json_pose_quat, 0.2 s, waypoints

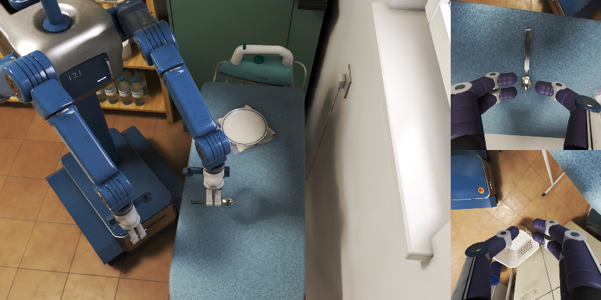R 616 -154 932, 0 0 -100, 100 0 0, 20, tips 0 -19 145, 12 18 146, -12 18 147. L 676 96 948, 0 1 -100, -75 66 0, 24, tips 0 21 129, 12 -20 130, -12 -20 130. Camera 1171 -270 2063, -44 36 -82, 64 77 0
{"right": {"position": [0.616, -0.154, 0.932], "rotation": [0.000, -0.708, -0.707, 0.000], "gripper": 0.020, "thumb": [0.000, -0.019, 0.145], "index": [0.012, 0.018, 0.146], "middle": [-0.012, 0.018, 0.147]}, "left": {"position": [0.676, 0.096, 0.948], "rotation": [0.001, -0.411, 0.912, 0.002], "gripper": 0.024, "thumb": [0.000, 0.021, 0.129], "index": [0.012, -0.020, 0.130], "middle": [-0.012, -0.020, 0.130]}}

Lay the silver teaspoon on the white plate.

{"right": {"gripper": 0.021, "thumb": [0.000, -0.020, 0.145], "middle": [-0.012, 0.018, 0.146]}, "left": {"position": [0.676, 0.096, 0.942], "rotation": [0.000, -0.411, 0.911, 0.003], "gripper": 0.026, "thumb": [0.000, 0.022, 0.130], "index": [0.012, -0.021, 0.131], "middle": [-0.012, -0.021, 0.131]}}
